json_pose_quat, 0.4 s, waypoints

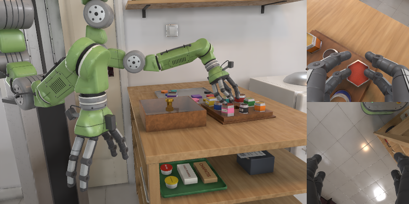R 450 -267 927, 0 0 -100, -1 100 0, 126, tips 18 -74 147, 18 74 147, -18 74 147, -18 -74 147. L 604 375 947, 56 -17 -81, -30 -95 -1, 24, tips 18 20 147, 18 -20 147, -18 -20 146, -18 20 147. Base. Camera 830 -648 1226, -49 83 -27, 87 50 -4
{"right": {"position": [0.450, -0.267, 0.927], "rotation": [0.000, 0.005, -1.000, 0.002], "gripper": 0.126, "thumb": [0.018, -0.074, 0.147], "index": [0.018, 0.074, 0.147], "middle": [-0.018, 0.074, 0.147], "ring": [-0.018, -0.074, 0.147]}, "left": {"position": [0.604, 0.375, 0.947], "rotation": [0.043, 0.941, -0.144, 0.303], "gripper": 0.024, "thumb": [0.018, 0.020, 0.147], "index": [0.018, -0.020, 0.147], "middle": [-0.018, -0.020, 0.146], "ring": [-0.018, 0.020, 0.147]}, "base": [0.000, 0.000, 0.000]}

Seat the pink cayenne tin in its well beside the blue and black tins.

{"right": {"position": [0.451, -0.267, 0.927]}, "left": {"position": [0.602, 0.374, 0.919], "rotation": [0.045, 0.942, -0.144, 0.299], "middle": [-0.018, -0.020, 0.147], "ring": [-0.018, 0.021, 0.147]}}
